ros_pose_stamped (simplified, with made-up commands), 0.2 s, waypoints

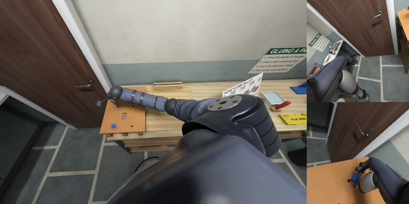R 605 -79 156, 0 -1 -100, 100 9 0, 16, tips 15 30 124, 24 61 126, 6 62 125, -10 43 56, -22 42 51. L 380 420 299, 0 0 -100, -100 0 0, 96, tips 15 12 123, 21 -106 124, 4 -106 125, -13 -107 122, -28 -104 102. Base. Head -38 55. Camera 107 -43 766, 45 -35 -82, -61 -79 0
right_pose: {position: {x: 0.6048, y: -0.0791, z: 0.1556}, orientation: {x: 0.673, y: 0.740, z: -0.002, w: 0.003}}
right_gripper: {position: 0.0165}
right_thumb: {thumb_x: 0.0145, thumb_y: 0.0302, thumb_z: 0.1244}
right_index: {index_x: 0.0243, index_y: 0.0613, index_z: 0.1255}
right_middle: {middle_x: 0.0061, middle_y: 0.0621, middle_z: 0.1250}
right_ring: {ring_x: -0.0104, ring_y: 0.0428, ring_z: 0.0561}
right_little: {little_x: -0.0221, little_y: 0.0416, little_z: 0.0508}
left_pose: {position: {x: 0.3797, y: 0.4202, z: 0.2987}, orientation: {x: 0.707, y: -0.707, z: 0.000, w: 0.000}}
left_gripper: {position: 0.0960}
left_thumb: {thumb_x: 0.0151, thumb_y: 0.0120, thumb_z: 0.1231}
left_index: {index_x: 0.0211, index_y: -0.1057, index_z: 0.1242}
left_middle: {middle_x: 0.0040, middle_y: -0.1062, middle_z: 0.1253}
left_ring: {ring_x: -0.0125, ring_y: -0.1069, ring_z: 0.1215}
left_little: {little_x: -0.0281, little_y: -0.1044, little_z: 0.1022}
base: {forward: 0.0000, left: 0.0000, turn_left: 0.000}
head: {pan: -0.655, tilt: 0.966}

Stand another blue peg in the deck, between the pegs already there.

right_pose: {position: {x: 0.6035, y: -0.0792, z: 0.1445}, orientation: {x: 0.673, y: 0.740, z: -0.001, w: 0.003}}
right_gripper: {position: 0.0017}
right_thumb: {thumb_x: 0.0176, thumb_y: 0.0542, thumb_z: 0.1159}
right_index: {index_x: 0.0213, index_y: 0.0473, index_z: 0.1210}
right_middle: {middle_x: 0.0061, middle_y: 0.0511, middle_z: 0.1209}
right_ring: {ring_x: -0.0107, ring_y: 0.0423, ring_z: 0.0559}
right_little: {little_x: -0.0214, little_y: 0.0408, little_z: 0.0515}
left_pose: {position: {x: 0.3796, y: 0.4199, z: 0.2989}, orientation: {x: 0.707, y: -0.707, z: 0.000, w: 0.000}}
